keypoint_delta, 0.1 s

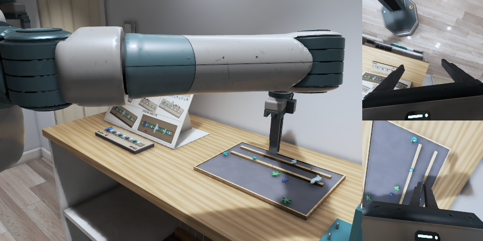R 278 411 871, 0 100 1, 52 0 86, 12. L -555 154 1053, 0 100 0, -94 0 34, 128. Base. Camera 456, 0 34 94, 100 1 0

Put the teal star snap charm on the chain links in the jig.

R464482485506499511493499490 L499500500501500499501500499 B500500500
